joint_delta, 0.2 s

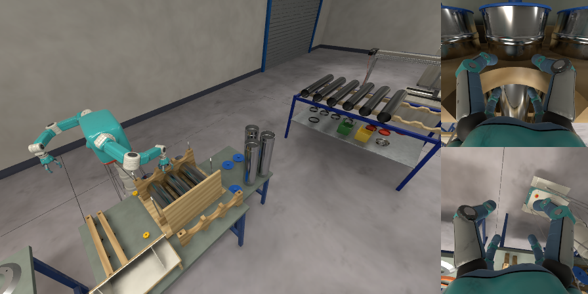R joints 69 40 -63 99 -102 94 99, 451 -137 416, 0 0 -100, -87 49 0, 79, tips 0 -46 123, 47 0 123, 0 46 123, -47 0 123. L joints 152 129 54 114 -77 -67 -168, -274 437 346, 1 0 -100, -66 -75 0, 75, tips 0 44 123, 44 0 123, 0 -44 123, -45 0 123. Torso joints 500. Base. Camera 22 1598 1464, -47 -61 -64, -77 63 -4

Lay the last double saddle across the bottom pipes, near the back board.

R500500500500500500500501t500500500i500500500m500500500r500500500 L478467483526460476501501t500500500i500500500m500500500r500500500 B500500500
